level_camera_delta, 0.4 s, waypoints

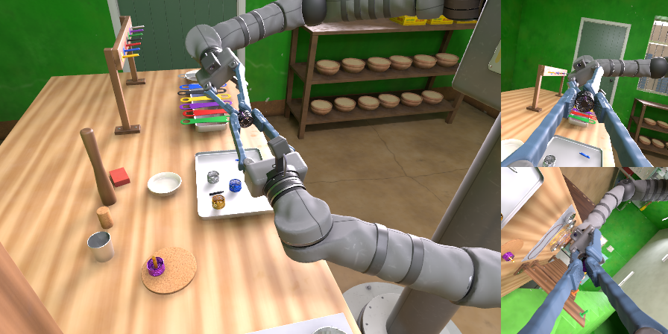R -15 292 579, 37 24 -90, 78 -61 15, 4. L -3 299 549, -38 -24 90, 93 -4 38, 28. Camera 1308, 1 60 80, 100 -2 0

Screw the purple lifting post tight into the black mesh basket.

R499500500539525406496 L501500501460475596495
